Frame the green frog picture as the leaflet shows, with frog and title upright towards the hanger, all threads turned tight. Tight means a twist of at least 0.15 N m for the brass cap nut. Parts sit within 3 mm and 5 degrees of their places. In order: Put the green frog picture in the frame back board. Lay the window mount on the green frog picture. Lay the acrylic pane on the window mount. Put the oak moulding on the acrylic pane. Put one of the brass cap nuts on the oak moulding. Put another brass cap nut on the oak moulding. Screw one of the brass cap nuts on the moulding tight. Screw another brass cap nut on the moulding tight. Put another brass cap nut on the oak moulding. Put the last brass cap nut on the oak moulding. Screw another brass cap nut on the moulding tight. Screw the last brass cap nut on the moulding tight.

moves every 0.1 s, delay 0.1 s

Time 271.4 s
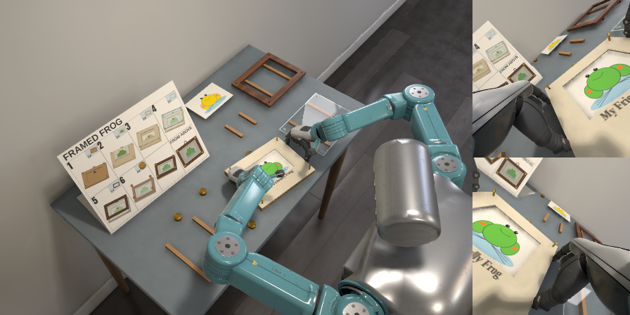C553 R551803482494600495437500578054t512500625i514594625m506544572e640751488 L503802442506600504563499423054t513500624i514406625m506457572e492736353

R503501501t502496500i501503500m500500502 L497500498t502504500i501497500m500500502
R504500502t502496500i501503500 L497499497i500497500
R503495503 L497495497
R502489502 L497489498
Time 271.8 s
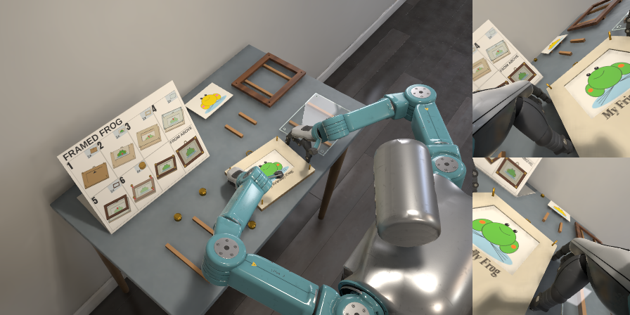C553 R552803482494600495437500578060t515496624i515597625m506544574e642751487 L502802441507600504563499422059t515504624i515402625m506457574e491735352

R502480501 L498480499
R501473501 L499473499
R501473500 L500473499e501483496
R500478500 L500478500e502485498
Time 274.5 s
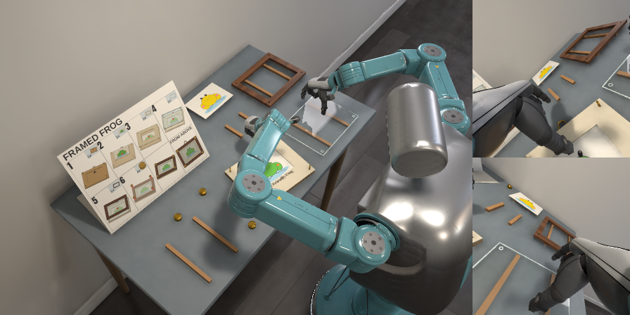C553 R568789524494600494437501578060t515496624i515598625m506544574e657746529 L516788482507600504563499422060t515504624i515402625m506457574e507728392

hold
hold
R510501506500498500500i500498500 L513501503500498500500t500499500i500502500
R521502513500496500500t500505501i500494501m500500499 L529502507500496500500t500494501i500506501m500500499
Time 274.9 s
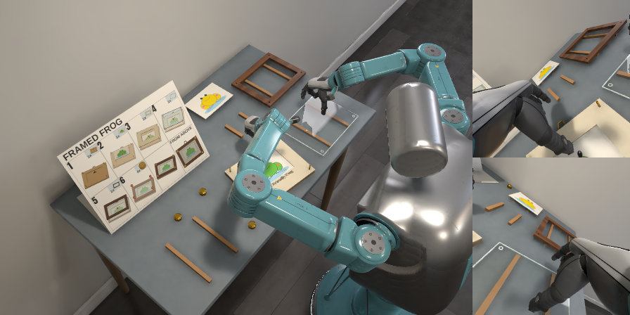C553 R570789525494600494436501577060t515496624i515597625m506544574e659746529 L518788483507600504564499423059t515504624i515403625m506457574e507728393

R531502519500494500500t500502500i500497500m499500500 L543503510500494501500t500498500i500502500m500499500
R537503522500493500500t500503500i500497500m500500499 L550504512500493500500t500497500i500503500m500500499
R540503523500492500500t500508501i500492501m500500498 L553505513501492500500t500492501i500508501m500500498e525498537
R539503523500492501500t500499500i499500500m500500501 L552505512501492500500t500499500i500501500m500500501e528497536
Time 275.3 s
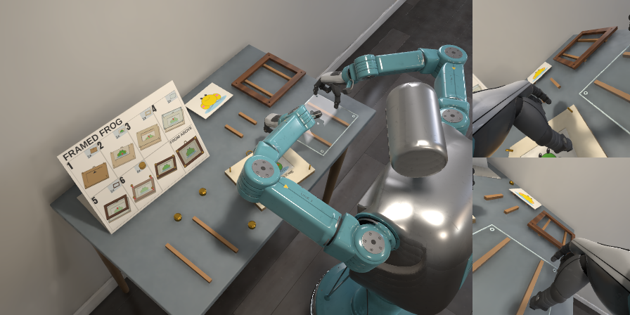C553 R587790536495600494427500569049t515502625i515589626m506544573e679745525 L542790488506600506573500431048t515497625i515410626m506456573e515727406

R533502520500493501500t500499499i500503499m500500501 L544504510500494501500t500502499i500497499m500500501
R525502515500495500500i500505499 L534503507500495500500t500504499i500495499e521505524
R513501509 L518502504500497500500e511507513
hold
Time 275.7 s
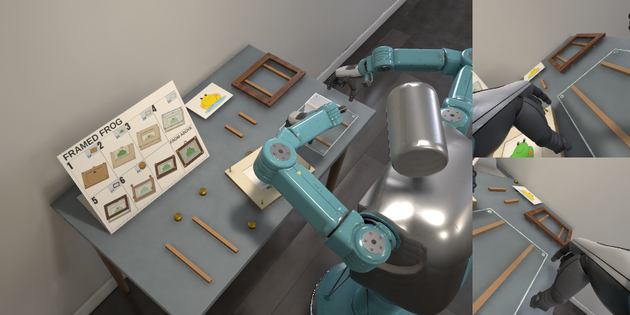C553 R596791541495600494423500564054t515500624i515594625m506544574e690743519 L554791491505600506577500436054t515500624i515406625m506456574e524729416

L500500500
L500500500
hold
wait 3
R499513499500499500500 L500513500e497518501
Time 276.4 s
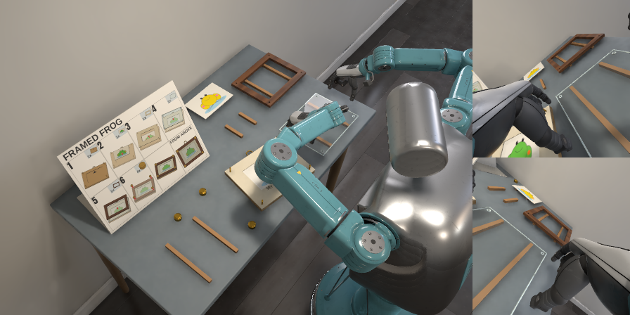C553 R596791541495600494424500565054t515499624i515594625m506544574e690743519 L554791491505600506577500436054t515500624i515406625m506456574e524729416

R499525499 L501525500e495534501
R499528499 L500528500e496536500
R499523499 L500523500e498530500
R499515498 L501515501500500500500e500522500
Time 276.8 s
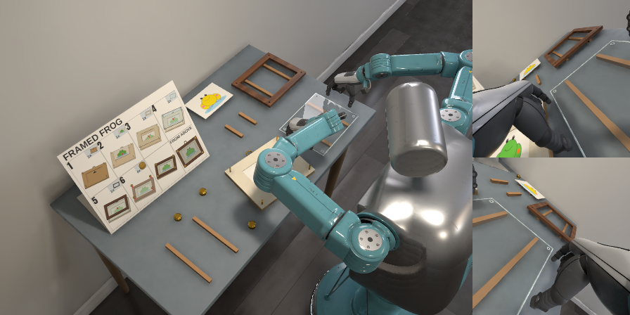C553 R596802541495600494423500564054t515499624i515594625m506544574e689745520 L554802491505600506577500436054t515500624i515406625m506456574e523743417

R498508498 L502508502e502514501
R498503498 L503503503e503510502
R498501497 L503502503e503509502
R497501496 L503501503e502508501
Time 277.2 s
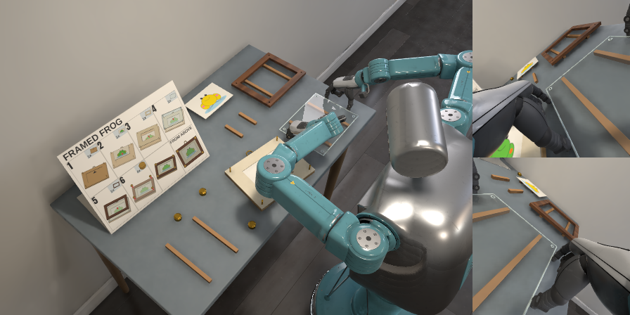C553 R595804540495600494423500564054t514499624i514594625m506544574e688745520 L555804492505600506577500436054t513500624i514406625m506456574e524748417

L503500503e502507501
R498500497t502500501 Le502505501
Rt503500501 Lt504501500i502500500
Rt504500501i502500501
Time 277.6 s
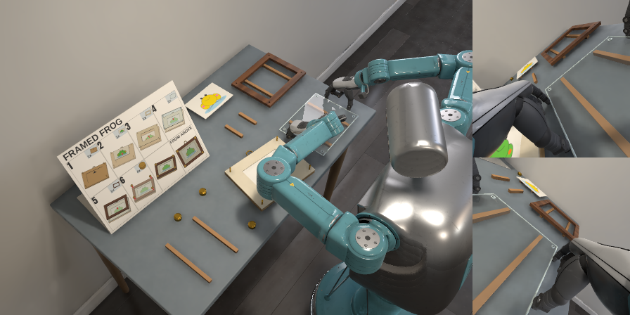C553 R595804539495600494423500564055t512499625i514594625m506544574e688745520 L555804492505600506577500436055t512501624i514406625m506456574e524750418

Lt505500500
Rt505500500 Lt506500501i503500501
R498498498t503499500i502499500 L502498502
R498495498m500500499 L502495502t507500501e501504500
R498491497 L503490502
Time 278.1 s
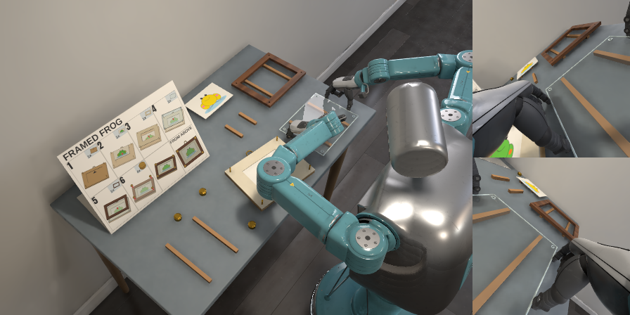C553 R595803540495600494423500564055t512499624i514594625m506544574e688745520 L555803492505600506577500436055t513501625i515406626m506456574e524751417

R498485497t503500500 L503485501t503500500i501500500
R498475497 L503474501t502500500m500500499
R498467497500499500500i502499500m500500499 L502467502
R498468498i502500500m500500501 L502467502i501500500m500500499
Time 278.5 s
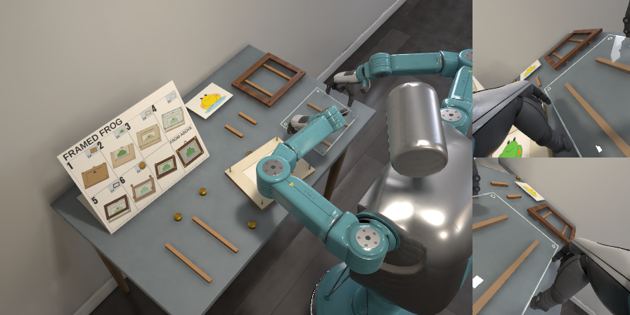C553 R595792539495600494424500565055t515499624i513593625m506544573e689744520 L555792492505600506577500437055t515501625i513406625m506456573e524747418

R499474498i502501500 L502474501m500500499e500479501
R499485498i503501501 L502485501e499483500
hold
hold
